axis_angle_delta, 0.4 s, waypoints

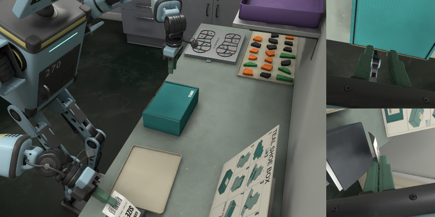R 650 -443 965, 82 9 -57, 57 6 82, 0. L 548 195 1019, -7 0 -100, 6 -100 0, 26. Base. Camera 1027 -813 1751, -35 67 -65, 90 44 -3

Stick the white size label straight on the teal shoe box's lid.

right position: 0.0 5.8 1.9; rotation: 0.02 -0.99 -0.16 2.9; gripper: 0.0
left position: 0.0 0.0 -0.1; rotation: 0.24 0.96 0.11 0.1
base: 0.0 0.0 0.0
